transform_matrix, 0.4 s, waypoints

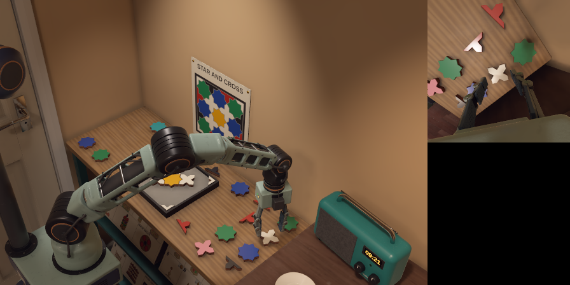R 551 -254 57, 1 -1 -100, 89 -45 1, 65. Base. Camera -295 -927 1241, 52 58 -62, 75 -67 0
matrix: 0.448 0.894 0.007 0.551 0.894 -0.448 -0.007 -0.254 -0.003 0.009 -1.000 0.057; gripper: 0.065
base: 0.000 0.000 0.000

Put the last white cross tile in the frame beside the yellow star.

matrix: 0.449 0.894 0.007 0.550 0.894 -0.449 -0.006 -0.254 -0.003 0.009 -1.000 0.030
